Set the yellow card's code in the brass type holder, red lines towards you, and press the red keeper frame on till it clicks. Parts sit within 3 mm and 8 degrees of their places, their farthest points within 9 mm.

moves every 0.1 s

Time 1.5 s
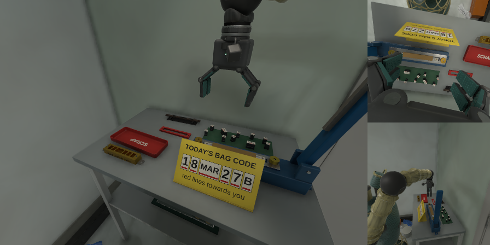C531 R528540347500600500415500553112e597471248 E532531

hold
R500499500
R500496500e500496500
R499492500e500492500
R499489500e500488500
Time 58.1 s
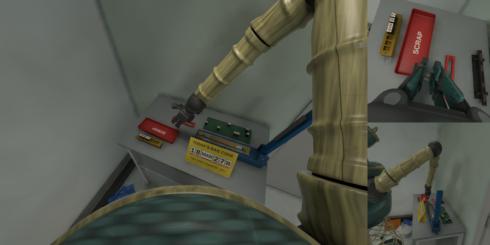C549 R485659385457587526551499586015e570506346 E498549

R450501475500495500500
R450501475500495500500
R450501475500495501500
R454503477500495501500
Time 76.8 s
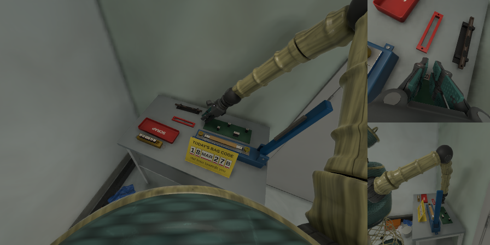C549 R533668402452587514528499596015e602516342 E498549

R491469494500491500500e490475490
R487477492500486500500e488482494
R484487490500482500500e488493500
R483494490499480500500e489499504
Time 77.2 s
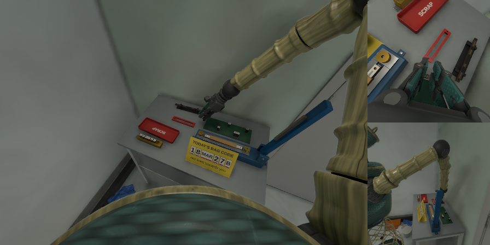C549 R527658398450587503505499600015e598509340 E498549

R483497490499481500500e489501506
R483498490500481500500
R483499489500481500500
R483500489500480500500
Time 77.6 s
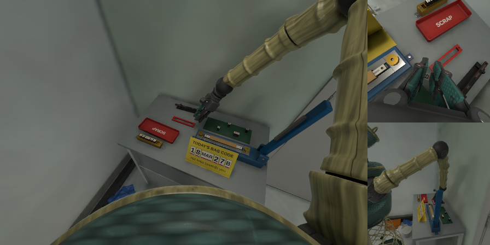C549 R520657394451587490480500598015e592510343 E498549

R483501490500481500500
R483501490500481500500
R483500489500481500500
R484500489500481500500
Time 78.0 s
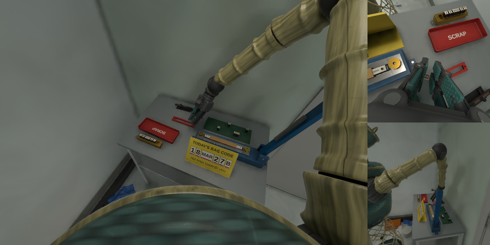C549 R512658389457587475449499586015e585511346 E498549

R484500489500480500500
R484501490499481500500
R484501490500481500500
R484500490500481500500
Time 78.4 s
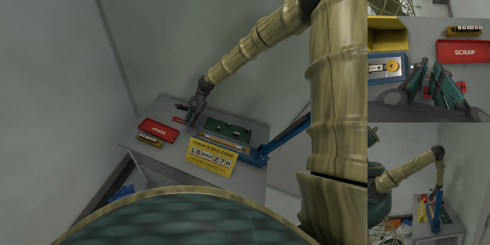C549 R505658385466587464427499568015e577513349 E498549

R484500489500481500500
R485501490500481500500e481505506
R484501491500481500500e481506506
R484500491500481500500e479505505
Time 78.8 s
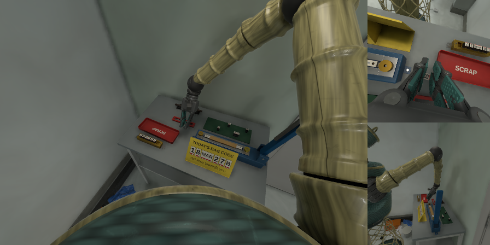C549 R500659381476587457412499547015e569515352 E498549

R485500490500481500500e477503504
R485500490500480499500e477503503
R485501491500481499500e477504503
R484501491500481500500
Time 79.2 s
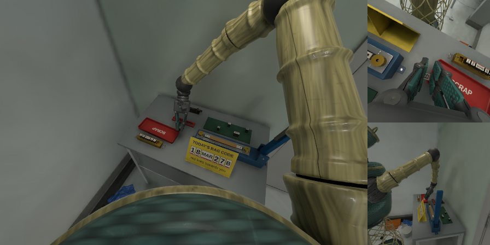C549 R492659376492587451401500516015e559517353 E498549

R485500491500481500500
R485500491500481500500
R484500491500481500500
R485501492500481500500
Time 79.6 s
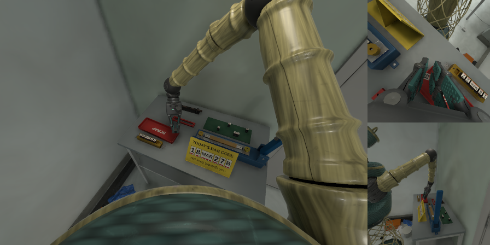C549 R486659372506587451401500487015e548518354 E498549

R485501492500480500500
R485500492500481500500
R484500491500481500500
R485500492501481500500e478502498
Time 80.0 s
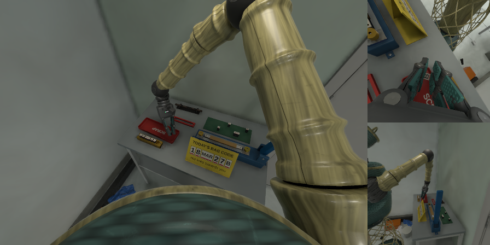C549 R479659369520587455409500459015e537518353 E498549

R485501492501481500500
R485501492500481500500
R484500493500480500500
R484501493500480500500
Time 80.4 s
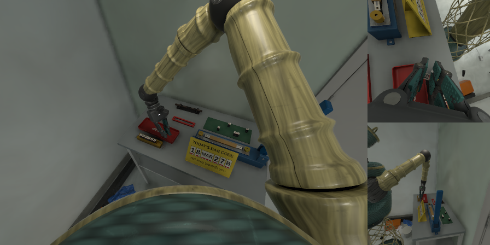C549 R472659366532587463425500434015e528519352 E498549

R485501493500481500500
R484502493500481500500
R484503493501481500500e479503495
R486505493501483500500e481504496
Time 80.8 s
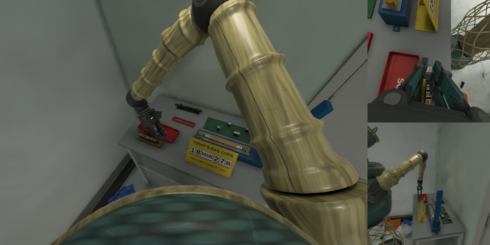C549 R466661363541587474446500416015e518519349 E498549

R488505494500485500500e483503496
R491504496500488500500e490505499
R494504497500492500500e498507503
R497502499
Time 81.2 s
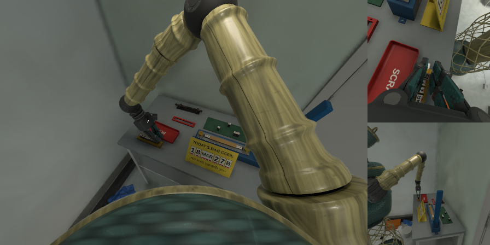C549 R462662361545587480459500409015e513522349 E498549

hold
R500500500500500500500
hold
hold
hold
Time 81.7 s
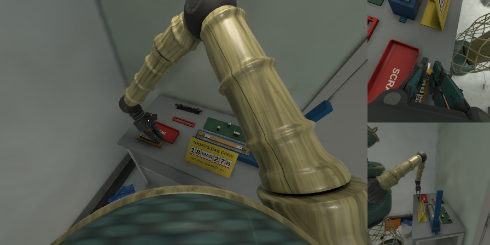C549 R462663361545587481460500408015e513522349 E498549

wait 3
R501501500
R501504500499500500500
R501507500
R501509500
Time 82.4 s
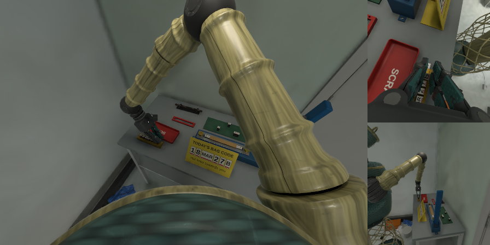C549 R462665361545587480460499408015e513524350 E498549

R500509500
R500508500
R500508500
R500508500
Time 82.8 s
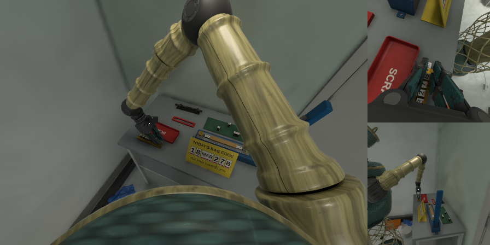C549 R462669361545587480460499408015e512526350 E498549

R500506500
R500504500
R500503499
hold
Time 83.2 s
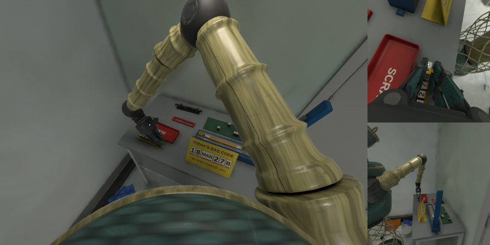C549 R462670361545587480460499408015e511528351 E498549

hold
R500500500500500500510
R500500500500500500509
hold
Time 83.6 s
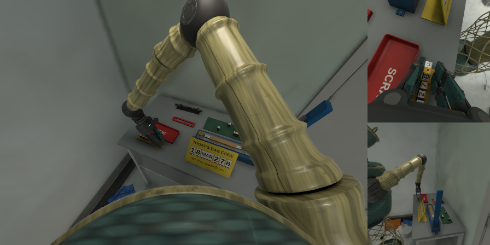C549 R462671361545587480460500408024e511527351 E498549

hold
hold
hold
R500490500e505494499
R502480502501500501524e511486498
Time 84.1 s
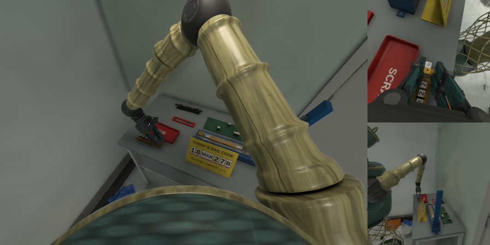C549 R462668361545587480460500408024e512527350 E498549

R511476512502500504500
R521480524503501507500
R528491535505501511500
R532502541506500513500e550493508
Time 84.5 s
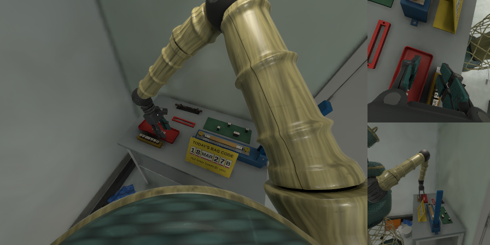C549 R472662373533593486459500409048e525518351 E498549

R534507543506500513500e552501510
R534508543506500513500e552503509
R534508543506500513500e552505507
R533507542506501513500e551508506
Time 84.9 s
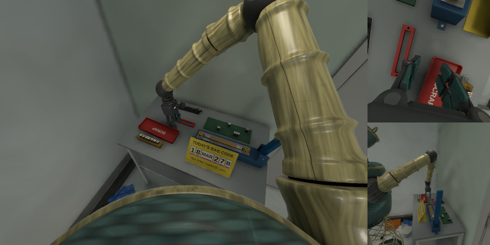C549 R486665392515599493459500409048e548519355 E498549

R530507540506501512500e548510505
R527508536505500511500
R519509525504500508500
R512507516503500505500
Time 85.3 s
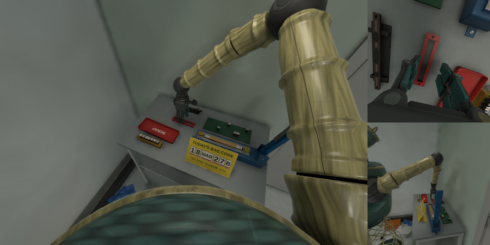C549 R496668405501600499459500409048e566525357 E498549

R504503507
hold
hold
R500500500
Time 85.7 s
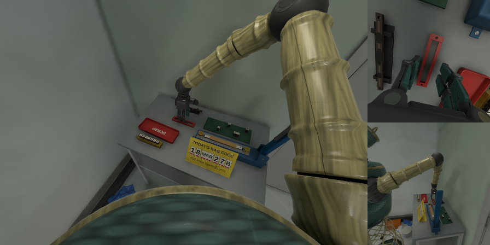C549 R497669407499600500459500409048e568526357 E498549

R500501500
R500506500
R500512500
R500516500
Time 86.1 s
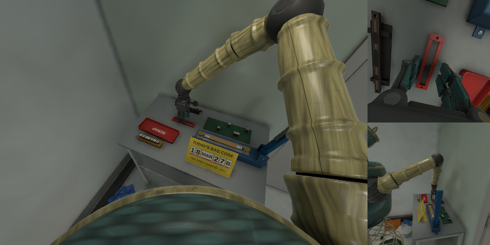C549 R497673407499600500459500409048e567528358 E498549

R500516500
R500514500501500500500
R500511500
R499508500e500507502
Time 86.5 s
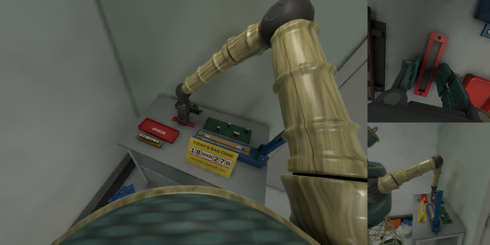C549 R497678407499600501459501409048e565531359 E498549

R499505500
hold
hold
R500499499500500500477
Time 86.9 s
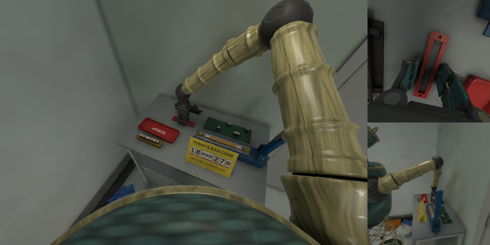C549 R497679407499600501459501409048e565532360 E498549

hold
R500500500
hold
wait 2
R500490500
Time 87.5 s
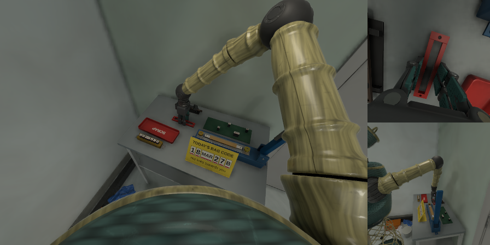C549 R497679407499600501459501409035e565532360 E498549

R499479499
R495468496
R489464490
R476473481e491480492
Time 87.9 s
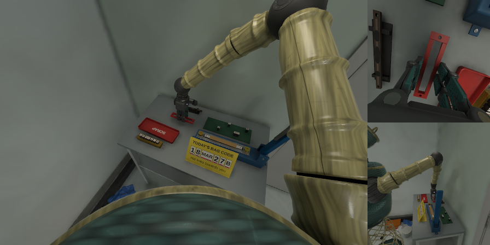C549 R495667405499600501459501409035e565523356 E498549

R463487472
R457496467
R456498466
R457500465e466494497
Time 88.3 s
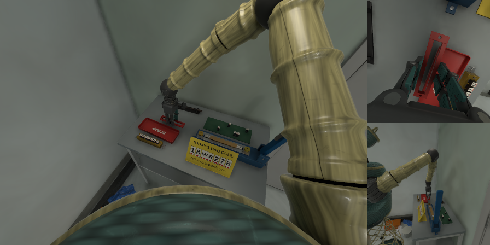C549 R478663391500600501459501409035e552517354 E498549

R457500466500499501500e466495496
R457500467e463494494
R457500467e462495493
R460501468e464498493
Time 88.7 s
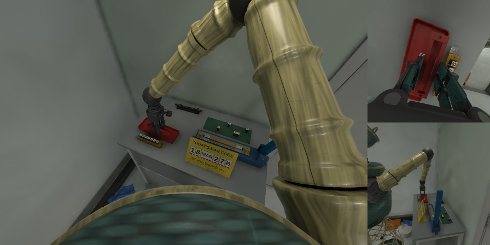C549 R460664377499600501460501409035e536515351 E498549

R466504473
R475506481
R484507488
R493505494
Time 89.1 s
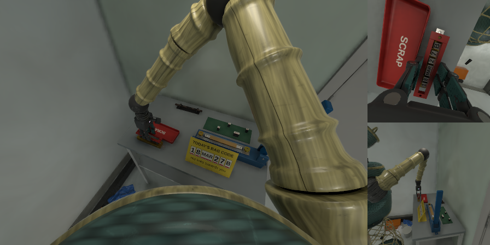C549 R448666368499600501460500409035e524515349 E498549

R498502498500499500500
hold
hold
R500502500
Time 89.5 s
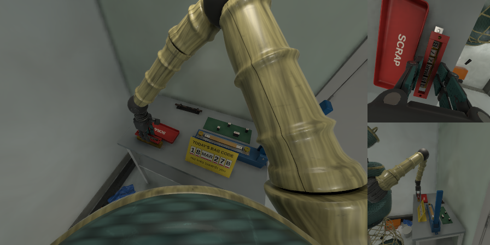C549 R447666367499600501460500408035e523516349 E498549

R501504500
R501506500
R500507500
R500508500
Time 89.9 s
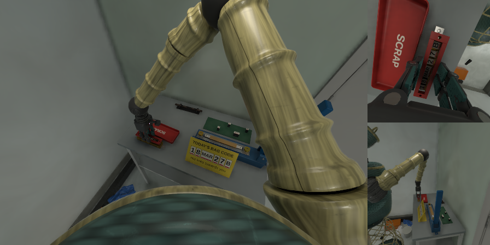C549 R448668367499600501460500408035e522517349 E498549

R500508500
R500507500
R500505500
hold
